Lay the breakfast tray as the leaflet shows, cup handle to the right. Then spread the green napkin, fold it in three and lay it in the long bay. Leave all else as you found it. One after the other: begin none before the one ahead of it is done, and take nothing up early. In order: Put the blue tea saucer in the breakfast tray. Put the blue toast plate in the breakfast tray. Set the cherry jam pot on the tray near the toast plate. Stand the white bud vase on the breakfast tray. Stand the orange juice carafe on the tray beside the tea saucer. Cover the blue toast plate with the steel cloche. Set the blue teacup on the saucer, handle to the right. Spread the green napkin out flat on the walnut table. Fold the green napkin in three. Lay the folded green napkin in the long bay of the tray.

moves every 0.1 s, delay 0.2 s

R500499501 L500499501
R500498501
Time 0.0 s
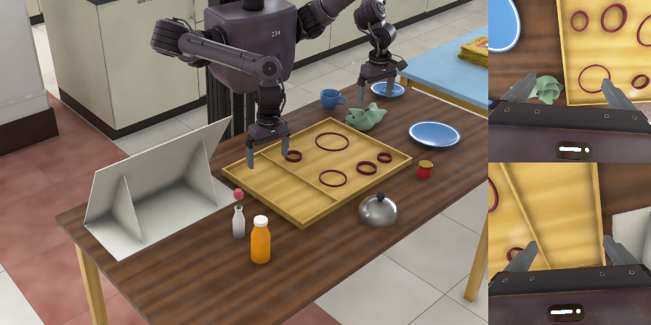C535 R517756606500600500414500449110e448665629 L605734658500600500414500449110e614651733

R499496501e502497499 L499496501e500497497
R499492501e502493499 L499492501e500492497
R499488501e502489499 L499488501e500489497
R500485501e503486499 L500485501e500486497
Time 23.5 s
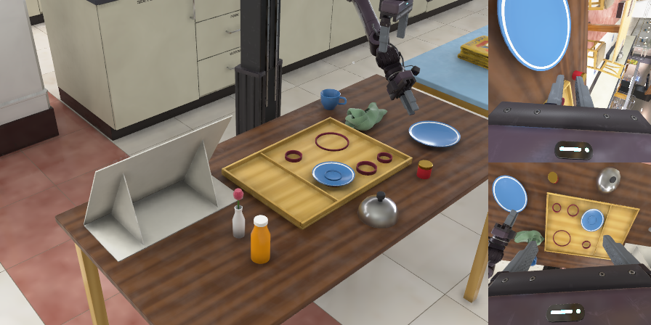C535 R602671622500600500441500420110e531580616 L645754675527553420516415449019e609683797

L522518541495508499500
L521516538496508499500
L515512529497506500500
L509507518498504500500
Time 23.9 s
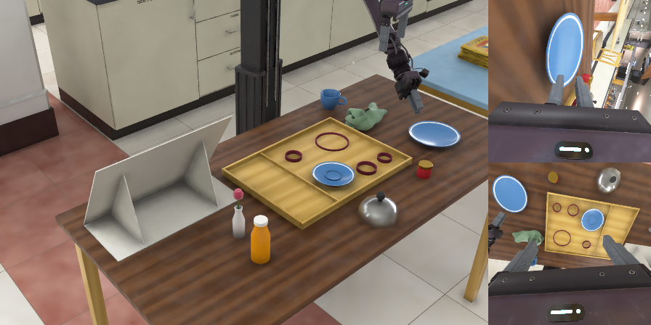C535 R602670622500600500440500420110e530580616 L656762692518547414509412454019e616678802

L503504509
L500501503
hold
hold
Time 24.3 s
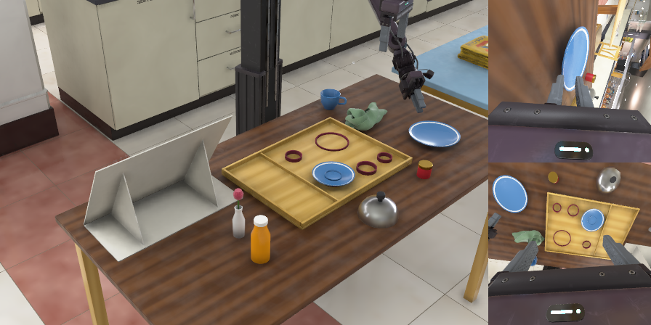C535 R602671622500600500441500420110e530580616 L659764697514546412508411455019e617677802

hold
hold
L499499499
hold
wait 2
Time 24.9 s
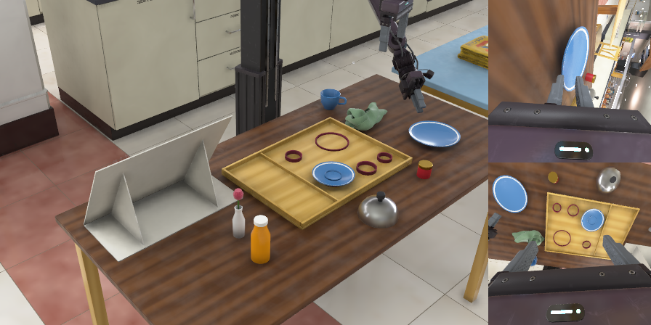C535 R602671622500600500441500420110e530580616 L659764697515546412508411455019e617677802

L499503498499500500500
L500508495
L501512491
L502514488
L502512487
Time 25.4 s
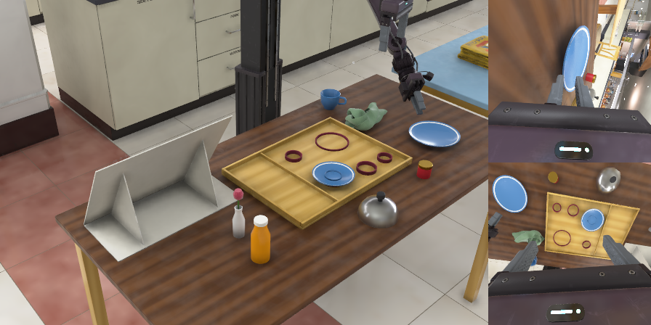C535 R602670622500600500441500420110e530580616 L659767695515545412508411456019e617679798

L501508489500500499500
L501505491
L501503492
L501500494
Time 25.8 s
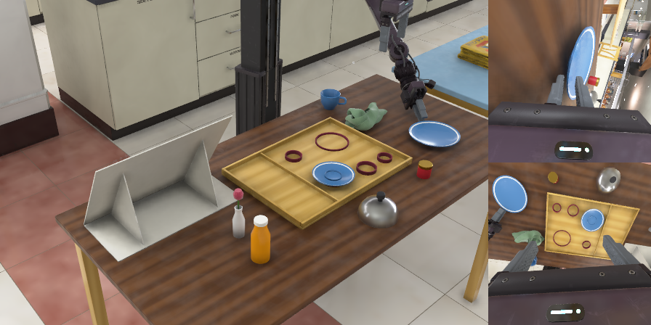C535 R602671622500600500441500420110e530580616 L659772689515545412507411456019e617682790

L499500496
L500500499
hold
hold
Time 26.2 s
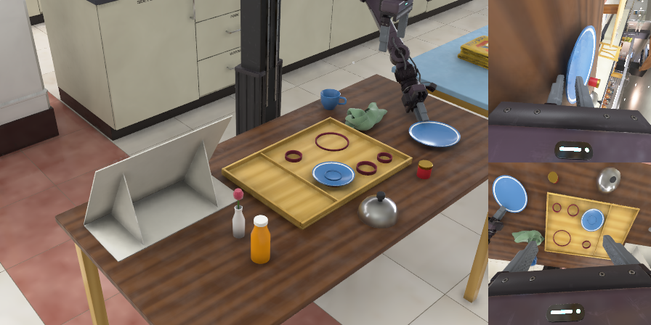C535 R602671622500600500441500420110e530580616 L660773687515545412507411456019e618682788

L499499500500500500481
hold
hold
L500499501
hold
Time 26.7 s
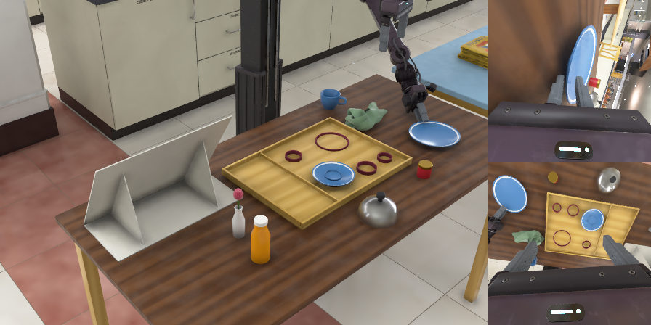C535 R602671622500600500441500420110e530580616 L660773687515545412507411456006e618682788

hold
hold
L499494501
L498489501
L494480500
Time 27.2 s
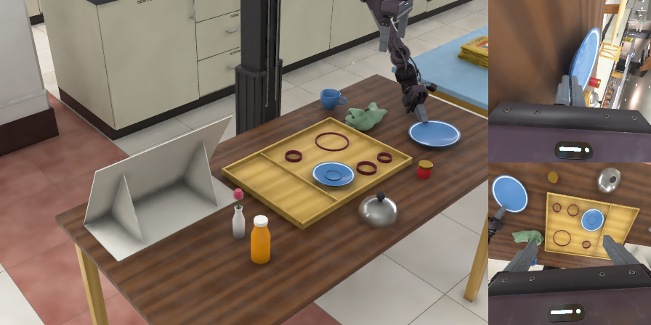C535 R602671622500600500441500420110e530580616 L660773687515545412507411455003e618682788

L486471499498499500500
L477466498e494492527
L467466497499499500500
L459474496
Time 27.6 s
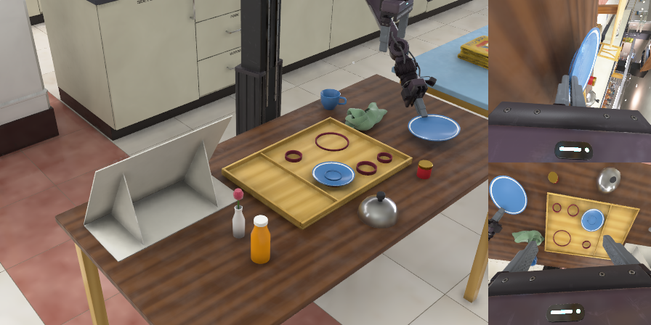C535 R602671622500600500441500420110e530580616 L656763687516545412508411455002e616679799

L453483495498499499500
L449492495
L446497494499499500500
L445499494499499500500e477506500
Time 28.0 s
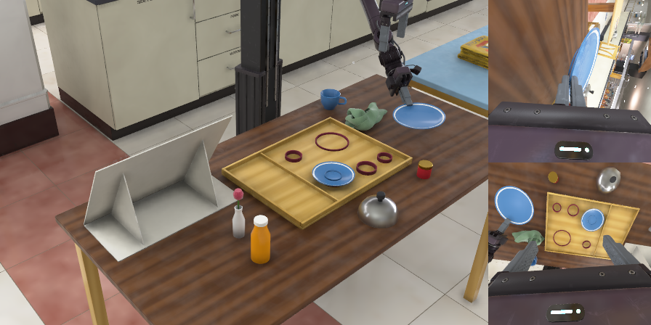C535 R602670622500600500440500420110e530580616 L638754685517545412508411456002e608679807

L444499494499499500500e477505499
L445499495499499500500
L446499495499499500500
L446499495499499500500
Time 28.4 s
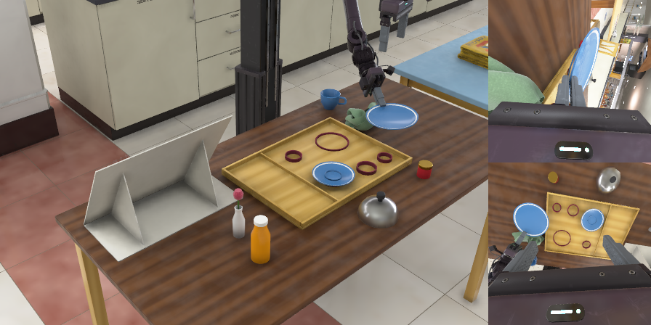C535 R602671622500600500441500420110e531580616 L614754683519545413509411456002e597681807

L446499495
L448504495499499500500
L451510495
L457519496499499500500e476507481
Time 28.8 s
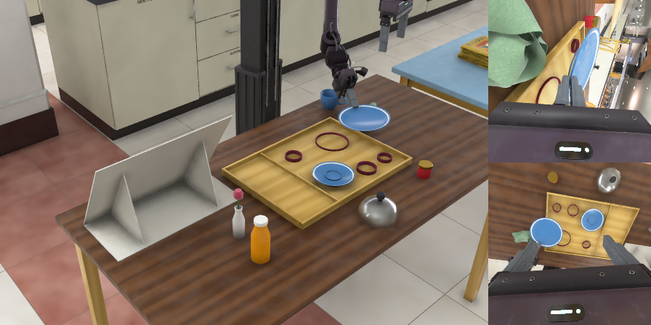C535 R602671622500600500440500420110e531580616 L590754682520545413510411456002e583683805

L464525498499499500500e480507477
L475522498499499500500e485505480
L484515499
L492508501
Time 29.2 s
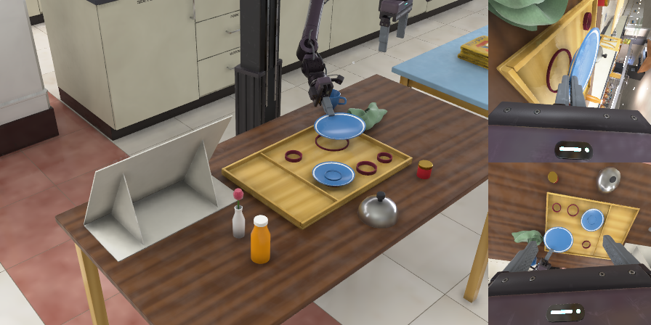C535 R602670622500600500441500420110e531580616 L573763680522545413511411457002e573685797

hold
hold
hold
hold
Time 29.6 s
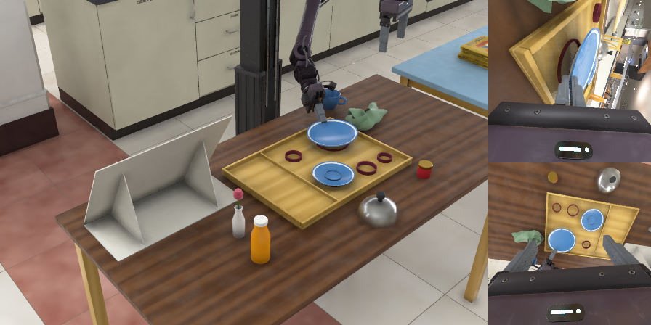C535 R602671622500600500440500420110e531580616 L570767680522545413511411457002e572686795

hold
hold
L501498502
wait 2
L499499501499500499500
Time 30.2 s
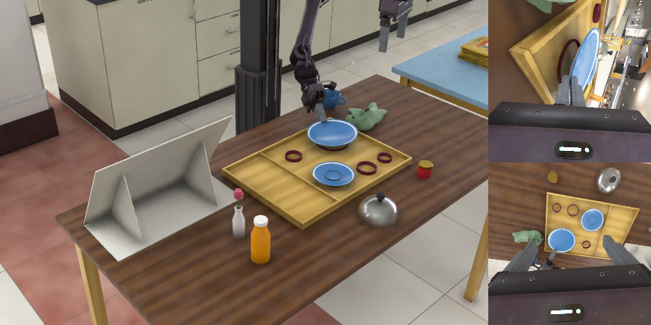C535 R602671622500600500441500420110e531580616 L570766680522545413511411456002e572686795

hold
L500499501499500501500
L501500501500500503500
L501502501501500504500
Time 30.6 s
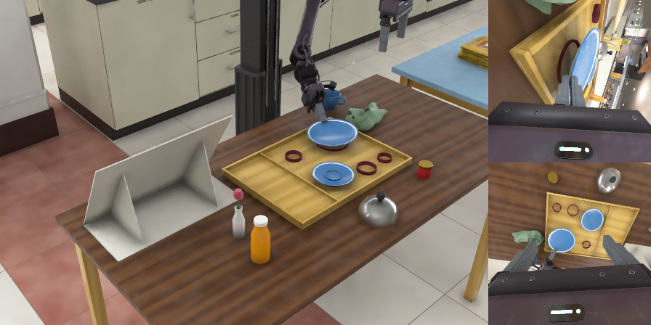C535 R602671622500600500441500420110e531580616 L570766680522545413511411457002e572686795

L501504501501500504500
L501505502500500503500
L500505502
L500504501499499501500
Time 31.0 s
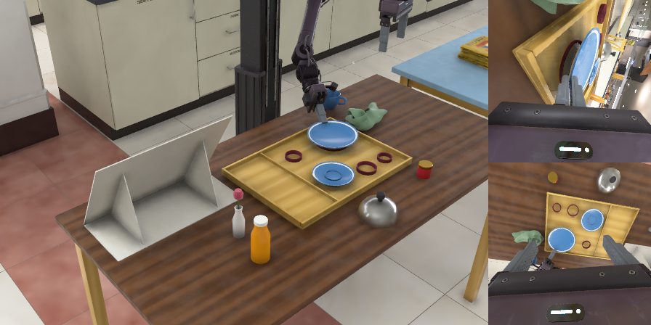C535 R602671622500600500441500420110e531580616 L570768680519548415516413454003e573686795

L500503501
L499502501
L499500501
hold
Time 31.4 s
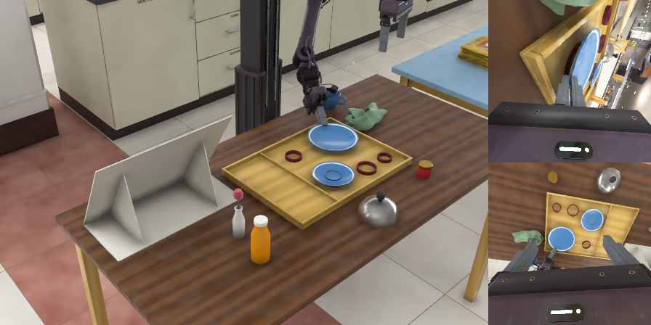C535 R602671622500600500441500420110e531580616 L570770680519549415518413454002e573686794

hold
L500499501501501500510
hold
hold
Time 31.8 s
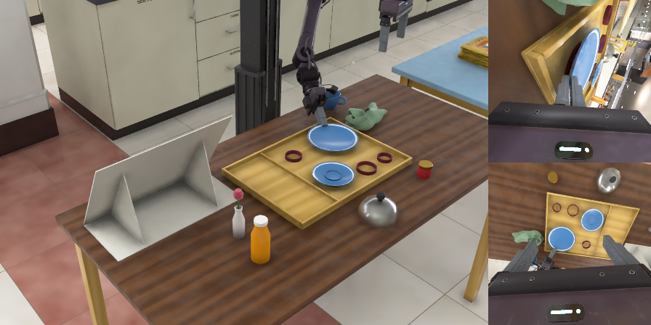C535 R602671622500600500441500420110e531580616 L570770680519549415518413454002e573686794

hold
hold
hold
R501503502499500499460 L499499503
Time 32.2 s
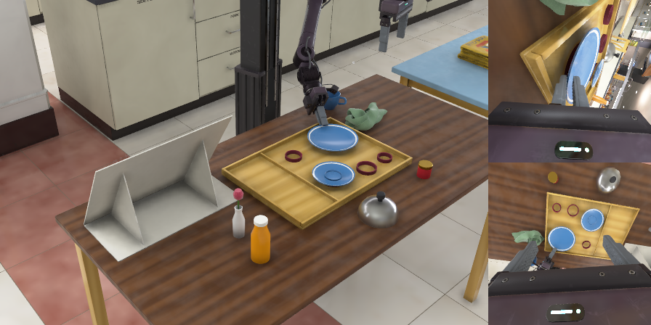C535 R602671622500600500441500420110e531580616 L570770680519549415518413454013e573686794

R504510501499501499460 L499497505
R508520501498502497460 L498493508
R513532500496503495500e512521493 L497487512
R516540500494503494500e515527492 L498479516500500499500
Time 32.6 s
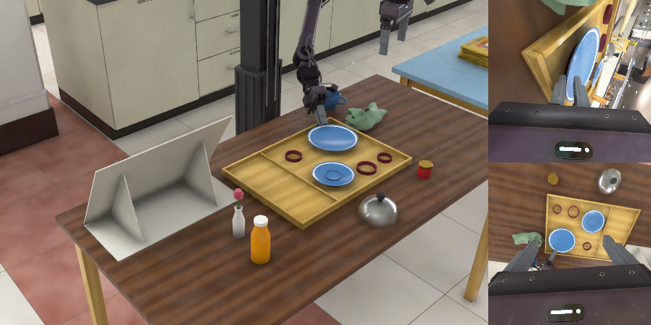C535 R604676622502600499439500421109e533582615 L570769682519549415518413453013e573685796

R518543500494503494474e517532492 L500472520502502499500
R518544500494503493500e516538492 L505472524506506498500
R518545500494503493500e514542493 L512478530511510496500
R518546500494504493500e515539497 L518485534515514495500
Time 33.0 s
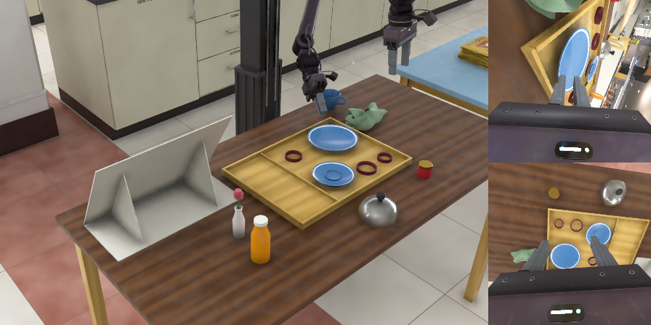C535 R611695621510599490436498423068e539596611 L571758690516553417514415449012e577680809

R519546500494504493500e516533501 L523491537518517494500
R519545499494504493500e517535503 L526493540520519493500
R518544499494503493500e515536506 L527493541521519493500
R517544499494503492500e513537507 L527494541521519494500
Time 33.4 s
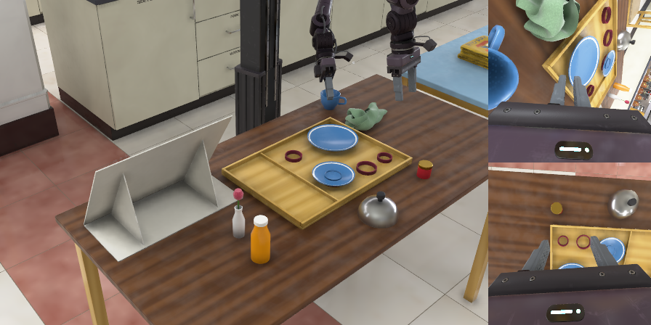C535 R620715620518596480431498428068e546612611 L581753706503572431491432428012e595671821

R517545499494504492500e512540509 L526494541521519494500
R517545499494504493500e514537512 L526493541521519494500
R517544498494503493500e512539515 L528493541521519493500
R517543498494503493500 L529493542521519493500
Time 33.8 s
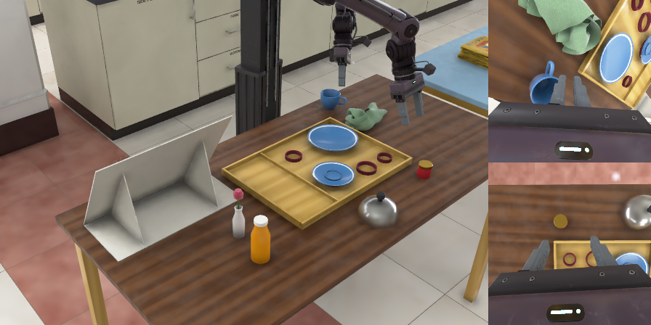C535 R627735619525592471427499432068e552629614 L593750723495590457462459417012e612660826

R516542499494503493500 L528492543521519494500
R514534499495502494500 L528492542521519494500
R509523499496502495500e505523514 L528492540520518494500
R505512499e500516508 L524493534517514495500
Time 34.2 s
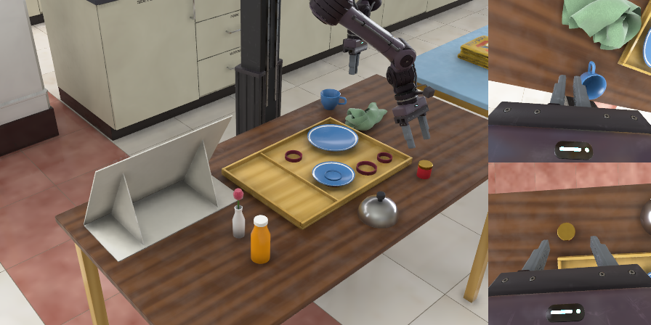C535 R635754618531587462424499435068e558643622 L606746741498599487436489424012e621656825

L517496524513510496500
L509498513508506498500
R499499500 L502500506504502499500
hold
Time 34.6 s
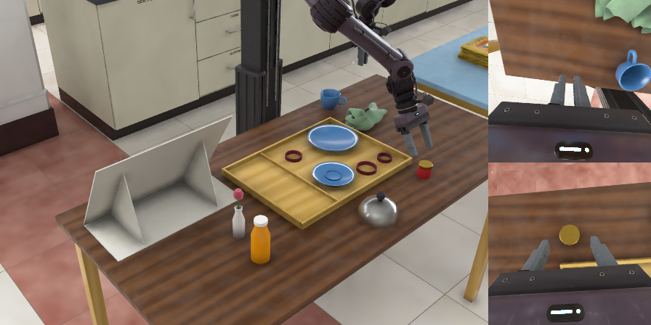C535 R636757618533585460423500436068e558647624 L615744751504600505423506436012e624658821

hold
L499500500
hold
R498499500
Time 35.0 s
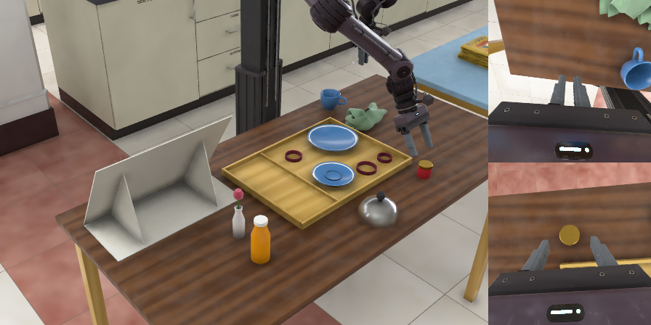C535 R636757618533585460423500436068e558647624 L615744752504600507423508436012e624659820

L498500499
L497500499
hold
hold
hold
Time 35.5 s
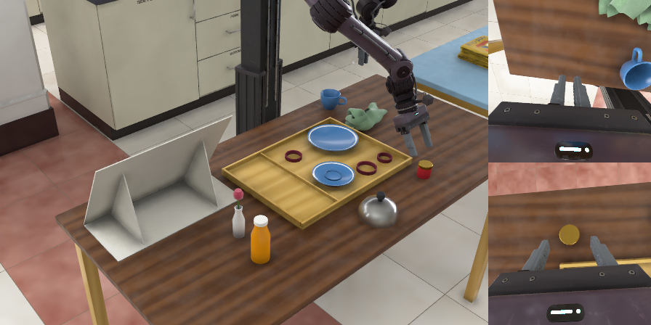C535 R636757618533585460423500436068e558647624 L614744752504600507424508436012e624660820

Re496506501
R499499501e487515500
Re481522501
Re479523503
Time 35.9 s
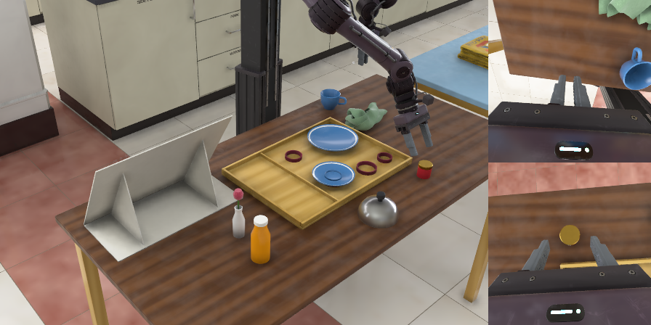C535 R636757618533585460423500436068e555650624 L614744752504600507424508436012e624660820

Re480523505
Re481523507
Re482522509
Re483521511
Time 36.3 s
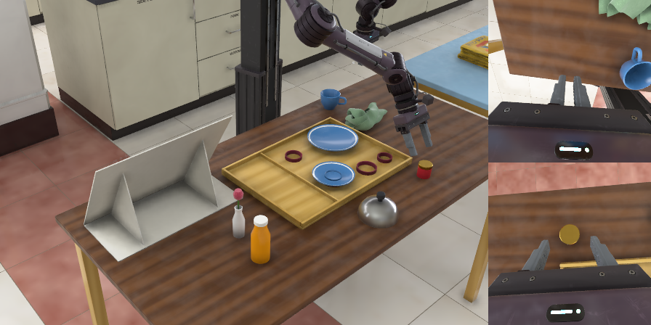C535 R636757618533585460423500436068e546660626 L614744752504600507424508436012e624660820

Re484521513
Re485521514 L499500500
Re487520516
R499499500e488518518
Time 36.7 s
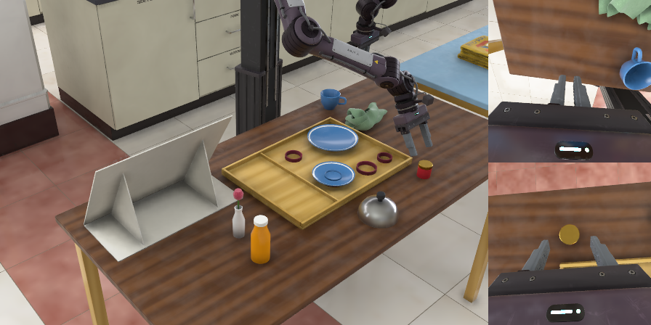C535 R636757618533586460423500436068e538669631 L614744752504600507424508436012e624660820

Re490517519
Re492517520
Re493516522
Re495515523
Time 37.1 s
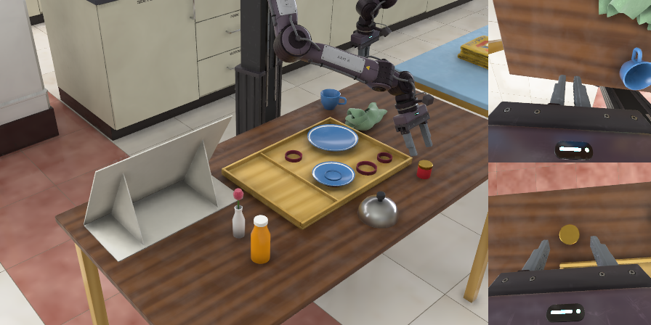C535 R636757618533586460423500436068e533677640 L614744752504600507424508436012e624660820

Re497514524
Re499511521
R499499500
hold
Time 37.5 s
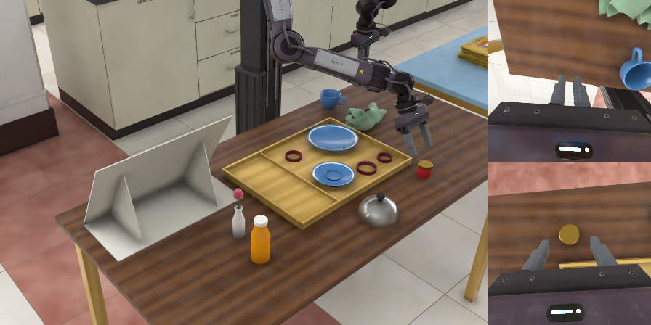C535 R636757618533586460423500436068e531683649 L614744752504600507424508436012e624660820

hold
R500503498
R501508497
R503514496
